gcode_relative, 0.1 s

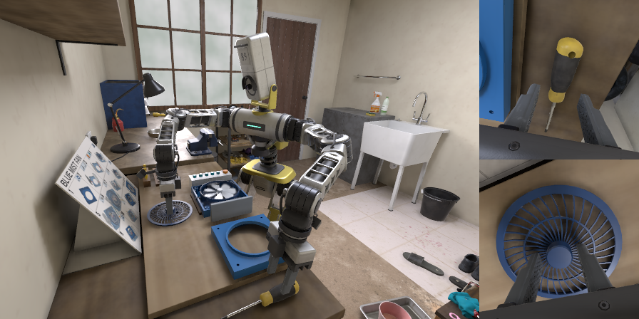R 552 -70 47, 0 0 -100, -61 -79 1, 45. L 606 392 65, 15 -9 -98, 51 86 0, 48. Base. Camera 990 535 514, -77 -53 -36, -58 82 3

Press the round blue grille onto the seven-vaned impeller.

T1 G91 G1 X0.3 Y-0.4 Z-1.2
